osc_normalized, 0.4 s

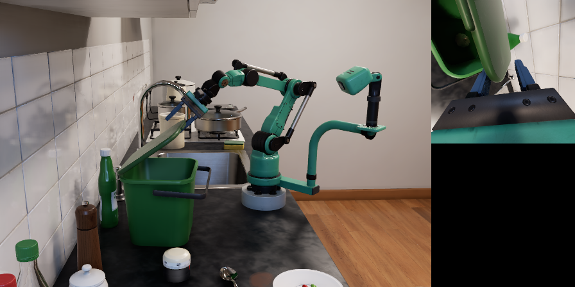R 288 -108 294, 61 -41 -68, 41 -57 71, 38. Camera 1135 806 540, -72 -65 -24, -67 74 0

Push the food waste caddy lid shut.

[-0.153, 0.228, -0.321, -0.229, 0.020, 0.034, 0.00]
